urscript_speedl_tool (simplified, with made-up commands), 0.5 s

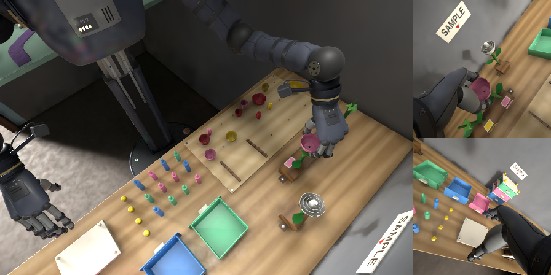R -418 528 138, 0 100 0, 54 0 -84, 96, tips 15 -12 123, 21 106 124, 4 106 125, -13 107 122, -28 104 102. L 234 557 297, -6 100 7, -30 -8 95, 29, tips 16 -25 124, 23 -71 126, 6 -68 125, -10 -42 60, -21 -41 54. Base. Camera 742, -8 85 52, 100 10 0

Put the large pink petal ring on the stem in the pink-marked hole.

right: speedl(in_tool([0.000, 0.000, 0.000, 0.00, 0.00, 0.00]), a=5)
right: rq_move(0)
right: set_thumb([0.000, 0.000, 0.000])
right: set_index([0.000, 0.000, 0.000])
right: set_middle([0.000, 0.000, 0.000])
right: set_ring([0.000, 0.000, 0.000])
right: set_little([0.000, 0.000, 0.000])
left: speedl(in_tool([-0.002, 0.001, 0.030, 0.00, 0.00, 0.00]), a=5)
left: rq_move(216)
left: set_thumb([0.000, 0.000, 0.000])
left: set_index([0.000, 0.000, 0.000])
left: set_middle([0.000, 0.000, 0.000])
left: set_ring([0.000, 0.000, 0.000])
left: set_little([0.000, 0.000, 0.000])
set_base([0.000, 0.000, 0.000])
